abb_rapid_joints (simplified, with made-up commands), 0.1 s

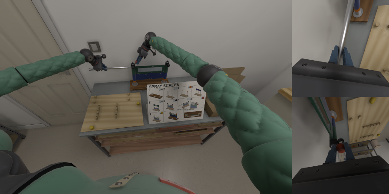R joints 76 3 -72 52 -86 78 120, 960 203 1106, -13 49 -86, -97 -25 0, 26. L joints 67 65 -75 95 72 -50 132, 889 472 1061, 54 -19 -82, -84 -21 -50, 15. Torso joints 842. Base. Head 8 48. Camera 148 18 1598, 65 9 -75, 14 -99 0
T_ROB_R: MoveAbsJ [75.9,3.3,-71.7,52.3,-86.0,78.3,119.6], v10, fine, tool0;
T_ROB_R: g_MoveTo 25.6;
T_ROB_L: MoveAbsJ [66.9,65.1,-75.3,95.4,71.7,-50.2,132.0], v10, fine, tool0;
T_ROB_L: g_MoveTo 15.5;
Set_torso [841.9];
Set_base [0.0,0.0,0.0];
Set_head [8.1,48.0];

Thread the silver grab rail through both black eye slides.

T_ROB_R: MoveAbsJ [75.9,3.3,-71.7,52.5,-86.0,78.3,119.7], v20, fine, tool0;
T_ROB_R: g_MoveTo 0.0;
T_ROB_L: MoveAbsJ [66.6,65.1,-75.3,95.4,71.4,-49.8,132.2], v30, fine, tool0;
T_ROB_L: g_MoveTo 0.0;
Set_head [7.9,48.0];
